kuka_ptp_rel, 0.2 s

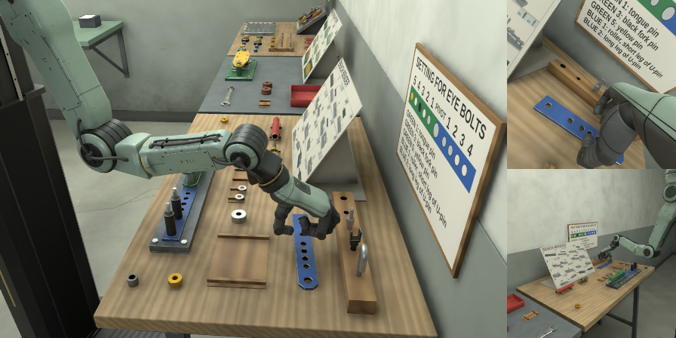R joints 0 14 92 13 -71 -21, 665 57 37, 0 0 -100, 94 34 0, 29, tips 22 23 129, 22 90 130, 8 52 89, -13 49 79. Torso joints 740. Base. Camera 824 -647 626, -32 80 -50, 93 36 -1

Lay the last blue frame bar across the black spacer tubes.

PTP_REL {A1 0.01, A2 0.08, A3 -0.80, A4 0.23, A5 0.39, A6 -0.36}
